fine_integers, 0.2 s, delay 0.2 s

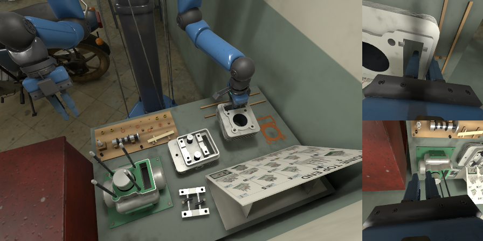R 449 -197 276, 39 16 -91, -39 92 0, 17. L 368 368 87, -4 12 -99, -100 -7 3, 20. Base. Camera 803 72 714, -54 9 -84, 15 99 1
44904,-19698,27565,-5363,26592,1185,1679,36824,36762,8744,-22414,21018,1721,2018,0,0,0

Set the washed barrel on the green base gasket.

44800,-19744,27837,-5358,26576,1198,1679,36863,36559,9442,-22290,20872,1344,30,6,-7,-2
